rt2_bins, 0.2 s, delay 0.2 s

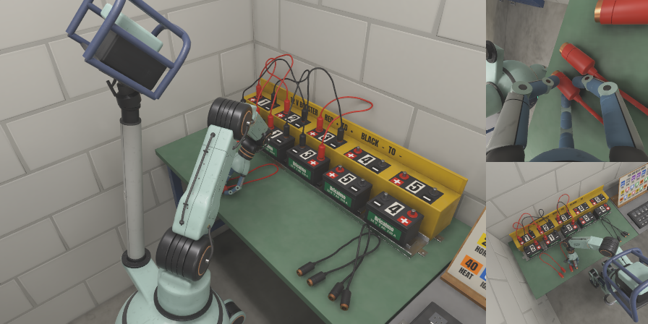R 274 298 20, -64 11 -76, 75 -13 -65, 25, tips 0 -22 147, 16 9 146, -19 9 146. Base. Camera -265 -625 949, 45 65 -61, 80 -60 -5

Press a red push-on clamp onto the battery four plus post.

0 130 127 140 127 121 128 244 128 129 128 126 126 127 130 127 127 128 128 128
